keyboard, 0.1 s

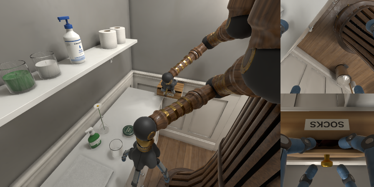R 274 674 1060, 27 71 66, -47 -50 73, 70, tips 0 -45 178, 45 0 179, 0 44 179, -45 0 179. L 13 646 305, 0 100 0, 42 0 91, 195, tips 0 110 179, 110 0 179, 0 -110 179, -110 0 179. Base. Camera 789, 0 58 82, 100 1 0

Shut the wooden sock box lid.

R> a2 f5 s5 x1
